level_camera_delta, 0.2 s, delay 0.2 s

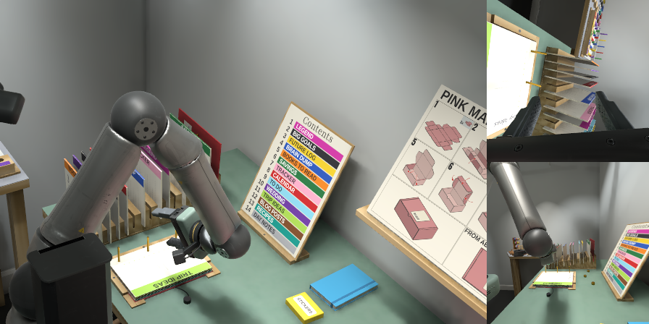R -109 1110 1419, -67 38 64, -42 -90 11, 73. Camera 1282, 3 54 84, 100 -6 0

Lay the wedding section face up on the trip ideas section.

R447446543492464456500
